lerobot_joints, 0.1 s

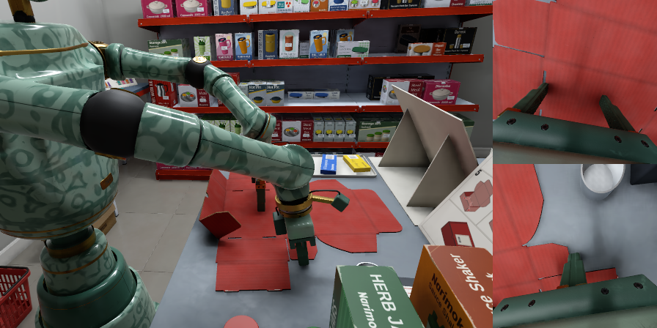R joints 92 15 -120 48 -95 66 -167, 639 -187 864, 16 -1 -99, 4 -100 1, 0. L joints 90 8 -111 62 117 -80 80, 550 59 865, 0 0 -100, 5 -100 0, 97. Torso joints 348. Base. Camera 561 -674 1301, -6 91 -41, 100 5 -3
{"right_j1.pos": 91.8, "right_j2.pos": 14.6, "right_j3.pos": -120.4, "right_j4.pos": 48.3, "right_j5.pos": -95.3, "right_j6.pos": 65.8, "right_j7.pos": -166.9, "right_grip.pos": 0, "left_j1.pos": 89.7, "left_j2.pos": 8.0, "left_j3.pos": -111.1, "left_j4.pos": 61.8, "left_j5.pos": 117.2, "left_j6.pos": -79.7, "left_j7.pos": 79.8, "left_grip.pos": 88, "t1.pos": 348.0, "forward.pos": 0.0, "left.pos": 0.0, "turn_left.pos": 0.0}

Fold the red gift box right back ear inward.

{"right_j1.pos": 94.4, "right_j2.pos": 15.3, "right_j3.pos": -120.1, "right_j4.pos": 51.9, "right_j5.pos": -95.6, "right_j6.pos": 66.3, "right_j7.pos": -164.8, "right_grip.pos": 0, "left_j1.pos": 88.9, "left_j2.pos": 7.9, "left_j3.pos": -111.1, "left_j4.pos": 61.1, "left_j5.pos": 116.7, "left_j6.pos": -78.9, "left_j7.pos": 78.9, "left_grip.pos": 88, "t1.pos": 347.6, "forward.pos": 0.0, "left.pos": 0.0, "turn_left.pos": 0.0}
